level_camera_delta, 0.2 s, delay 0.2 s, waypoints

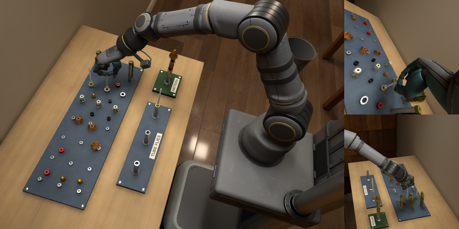R -90 718 580, -7 100 -2, -98 -8 -18, 0, tips 15 31 90, 16 45 92, 6 37 62. Base. Camera 802, 14 84 53, 99 -16 0

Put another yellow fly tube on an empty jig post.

R520450470501500500500t500503499i500498499m500500496 B500500499
